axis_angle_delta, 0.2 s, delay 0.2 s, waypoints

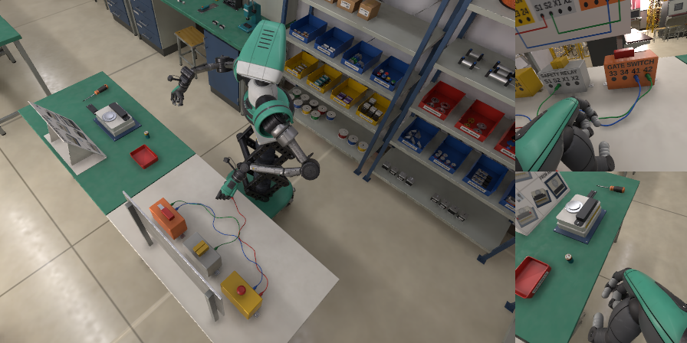R 462 -236 226, 15 55 -82, 48 -77 -42, 15, tips 17 26 106, 17 68 108, 7 43 74, -10 40 66, -21 39 59. L 342 333 79, 41 -21 -89, -63 -77 -11, 15, tips 18 -26 106, 17 -68 108, 7 -43 74, -10 -40 66, -21 -39 60. Base. Camera 467 1247 1566, -20 -55 -81, -96 28 5

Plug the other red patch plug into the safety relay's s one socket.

right position: 0.0 0.1 -0.1; rotation: -0.59 0.78 -0.22 0.1; gripper: 1.5; thumb: 0.0 0.0 0.0; index: 0.0 0.1 0.0; middle: 0.0 0.0 0.0; ring: 0.0 0.0 0.0; little: 0.0 0.0 0.0
left position: -3.1 -0.2 -0.9; rotation: 0.42 0.33 -0.84 15.4; gripper: 1.5; thumb: 0.0 -0.1 0.0; index: 0.0 0.0 0.0; middle: 0.0 0.0 -0.1; ring: 0.0 -0.1 -0.1; little: 0.0 0.0 0.0
base: 0.0 0.0 0.0
